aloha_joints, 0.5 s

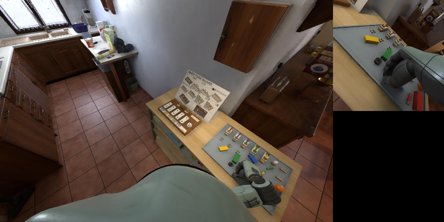R joints 60 3 115 24 -90 -37, 390 -349 848, 0 0 -100, 95 -30 0, 17, tips 20 36 148, 31 72 150, 8 74 150, -14 49 75. Torso joints 637. Base. Camera 103 24 1614, 62 21 -76, 32 -95 0
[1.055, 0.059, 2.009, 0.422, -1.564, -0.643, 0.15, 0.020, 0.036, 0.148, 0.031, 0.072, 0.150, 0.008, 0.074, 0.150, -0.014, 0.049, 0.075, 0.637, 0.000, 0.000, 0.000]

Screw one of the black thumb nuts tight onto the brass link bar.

[1.055, 0.070, 2.028, 0.423, -1.591, -0.631, 0.01, 0.021, 0.051, 0.144, 0.030, 0.065, 0.147, 0.008, 0.067, 0.147, -0.014, 0.050, 0.070, 0.637, 0.000, 0.000, 0.000]
